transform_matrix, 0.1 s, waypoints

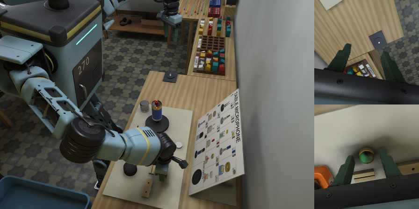R 491 -269 33, 0 -2 -100, 4 -100 2, 50. L 396 308 368, 1 0 -100, -78 63 -1, 60. Base. Camera 582 -687 889, -18 68 -71, 97 24 -2
right matrix: 0.999 0.037 -0.005 0.491 0.036 -0.999 -0.020 -0.269 -0.006 0.020 -1.000 0.033; gripper: 0.050
left matrix: -0.631 -0.776 0.011 0.396 -0.776 0.631 -0.002 0.308 -0.006 -0.009 -1.000 0.368; gripper: 0.060
base: 0.000 0.000 0.000

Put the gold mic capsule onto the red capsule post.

right matrix: 1.000 0.030 -0.002 0.491 0.030 -0.999 -0.020 -0.269 -0.003 0.020 -1.000 0.030
left matrix: -0.630 -0.776 0.008 0.396 -0.776 0.630 -0.002 0.307 -0.003 -0.008 -1.000 0.369
base: 0.000 0.000 0.001
